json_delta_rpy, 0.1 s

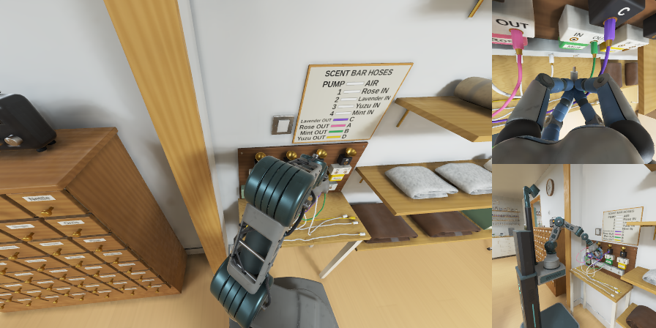R 487 -215 228, 39 -43 -81, -71 -70 3, 4, tips 0 -15 156, 15 0 156, 0 9 158, -9 0 158. Base. Camera 23 154 810, 75 -8 -66, -11 -99 0

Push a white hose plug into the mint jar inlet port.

{"arm": {"position": {"x": 6.5, "y": -1.3, "z": -2.7}, "rotation": {"roll": -0.7, "pitch": 0.4, "yaw": 0.0}, "grip": 0.00}}
